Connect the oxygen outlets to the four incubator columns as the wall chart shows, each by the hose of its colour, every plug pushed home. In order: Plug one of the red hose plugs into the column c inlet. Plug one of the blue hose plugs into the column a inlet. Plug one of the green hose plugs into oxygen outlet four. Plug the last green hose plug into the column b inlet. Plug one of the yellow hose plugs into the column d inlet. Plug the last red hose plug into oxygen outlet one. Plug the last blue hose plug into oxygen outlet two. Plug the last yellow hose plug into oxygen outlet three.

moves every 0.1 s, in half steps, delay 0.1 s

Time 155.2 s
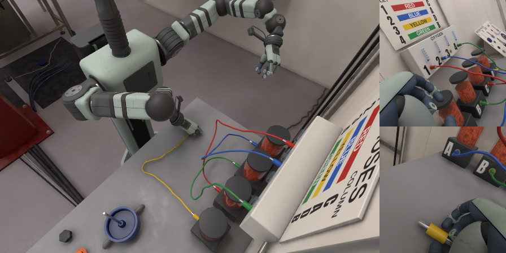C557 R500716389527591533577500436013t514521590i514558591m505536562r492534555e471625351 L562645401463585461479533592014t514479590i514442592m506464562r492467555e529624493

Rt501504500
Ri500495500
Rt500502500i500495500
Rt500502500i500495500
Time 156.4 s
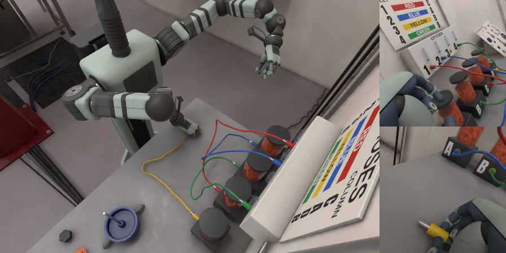C557 R500716389527591533577500436002t514528589i516548591m505537558r492534552e471625351 L562645401463585461479533592014t514479590i514442592m506464562r492467555e529624493

R497490500r500500498
R496482501
R496476501m500500498r500500498
R497470500
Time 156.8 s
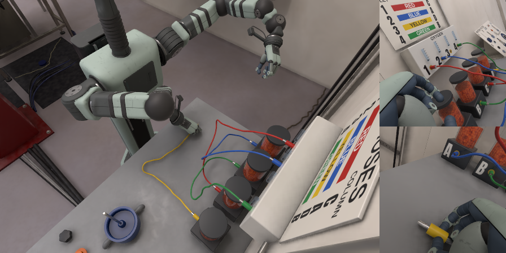C557 R500714389527591533577500436002t514528590i516548591m505537555r492534550e471622351 L562645401463585461479533592014t514479590i514442592m506464562r492467555e529624493

R497474500
R497486500m500501499r500501499
hold
hold
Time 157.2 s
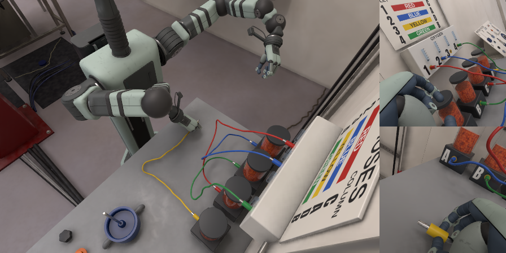C557 R500710389527591533577500436002t514528590i516548591m505537553r492535548e470620351 L562645401463585461479533592014t514479590i514442592m506464562r492467555e529624493

R497488497503506503500
R499474493507514508500m500500499r499501499
R501454486515528514500e475452471
R503436479524538521500e460438458
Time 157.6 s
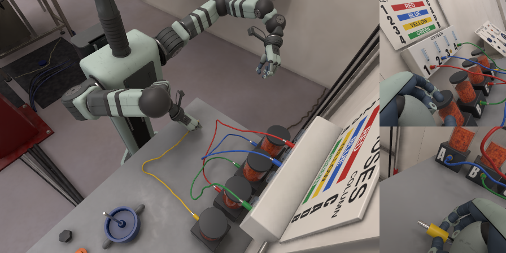C557 R500705388526590535569508428002t514528590i516548591m505538553r491536547e467614348 L562645401463585461479533592014t514479590i514442592m506464562r492467555e529624493

R505420469532548525500e446440436
R508414461537554526500e440458422
R512418450541556525500
R512422441544556520500
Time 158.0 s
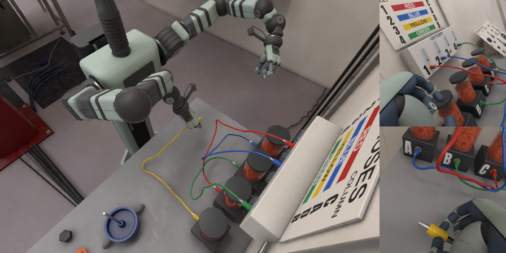C557 R503687380526583549534540415002t514528590i516548591m505538552r491536547e455605333 L562645401463585461479533592014t514479590i514442592m506464562r492467555e529624493

R516428433546556516500
R519432428547556512500
R519438422548556506500
R521440418547556502500
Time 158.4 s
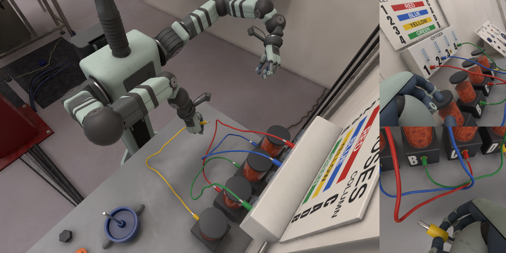C557 R507672366543566561496569428002t514528590i516548591m505538552r491536547e440605317 L562645401463585461479533592014t514479590i514442592m506464562r492467555e529624493

R524444412544558499500e445526450
R530446410536558495500e457522463
R536448405526556496500e473508481
R539450402517552495500t504516491r500501500e488498495
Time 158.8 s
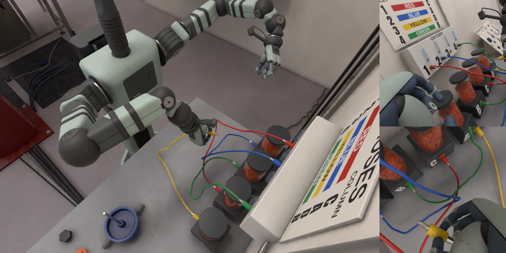C557 R515660346569549553473586456002t514528590i516548591m505538552r491536547e430609309 L562645401463585462479533592014t514479590i514442592m506464562r492467555e529624493

R545454399510546496500
R549460398504536499500
R556468397503522500500
R562474401500512500500
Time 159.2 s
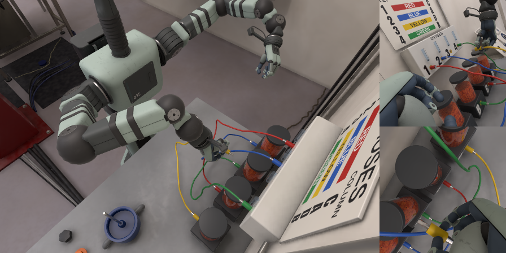C557 R526652323581546536464588469002t515528589i516548591m505538552r491537547e433606312 L562645401463585461479533592014t514479590i514442592m506464562r492467555e529624493

R561482409500506500500
R555488423
R540492446
R523494466e546504540
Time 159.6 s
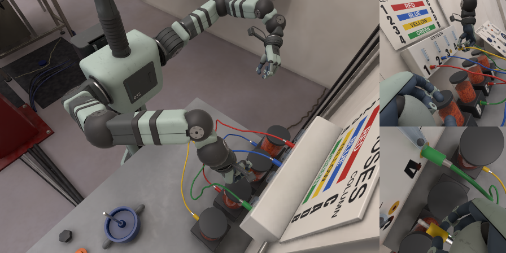C557 R538649307582546535463588470002t515528589i516548591m505538552r491537547e447606322 L562645401463585462479533592014t514479590i514442592m506464562r492467555e529624493

R507496483e525502523
Re512502511
hold
R497500500500502500500
